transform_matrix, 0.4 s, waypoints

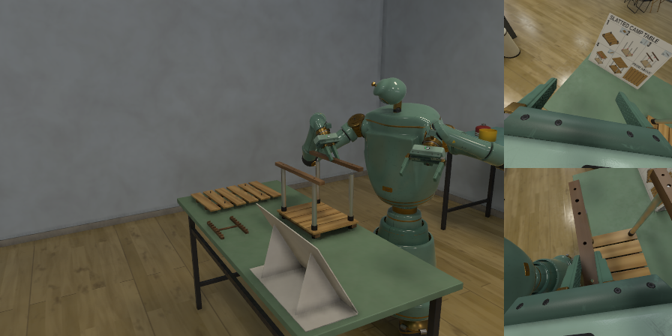R 439 -100 306, 12 63 -77, 98 -17 1, 25. L 549 412 359, 77 16 -62, 20 -98 -1, 110. Base. Camera 1881 1243 828, -56 -78 -28, -80 59 -4
right matrix: 0.124 0.985 0.120 0.439 0.756 -0.173 0.631 -0.100 0.642 0.013 -0.766 0.306; gripper: 0.025
left matrix: 0.605 0.197 0.771 0.549 0.114 -0.980 0.161 0.412 0.788 -0.010 -0.616 0.359; gripper: 0.110
base: 0.000 0.000 0.000

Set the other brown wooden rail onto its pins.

right matrix: 0.139 0.983 0.117 0.443 0.752 -0.182 0.633 -0.098 0.644 0.000 -0.765 0.300; gripper: 0.015
left matrix: 0.605 0.197 0.771 0.549 0.114 -0.980 0.161 0.411 0.788 -0.010 -0.616 0.360
